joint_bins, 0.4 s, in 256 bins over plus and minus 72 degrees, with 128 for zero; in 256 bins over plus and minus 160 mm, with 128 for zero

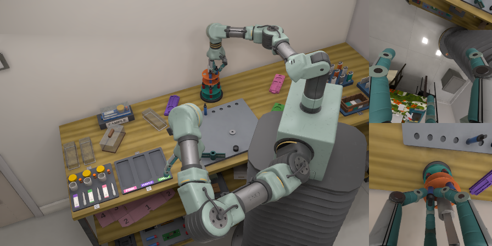R joints 81 60 -84 64 119 -105 20, 528 -531 184, 0 -1 -100, 96 29 -1, 13, tips 0 -15 145, 13 7 145, -12 7 145. L joints 129 61 -91 120 -110 139 -80, 338 302 464, 0 0 -100, 0 -100 0, 142, tips 0 82 147, 71 -41 147, -71 -41 147. Torso joints 425. Base. Camera 30 933 1429, 30 -61 -73, -93 -36 -8

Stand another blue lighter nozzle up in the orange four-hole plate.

128 128 128 128 128 128 128 53 128 128 129 130 129 130 124 130 129 128 128 128 128 128 128 128 255 128 128 128 128 128 128 128 128 128 128 128 128 128
